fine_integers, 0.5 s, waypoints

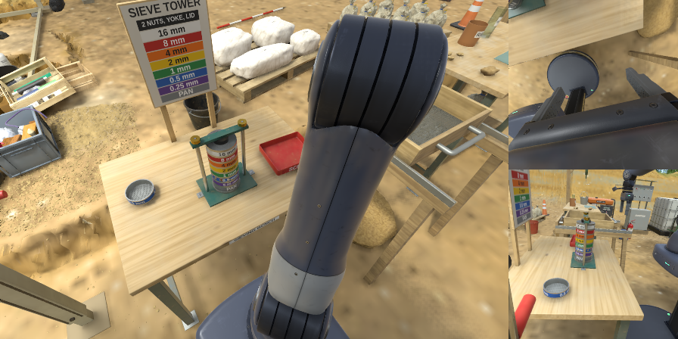R 305 -326 276, 0 0 -100, 0 -100 0, 110. Base. Camera 8 111 779, 55 -35 -76, -54 -84 0
30504,-32553,27562,31415,5,-15,11000,0,0,0

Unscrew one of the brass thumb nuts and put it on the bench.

30397,-32722,27562,31423,4,14,11000,3756,1493,1
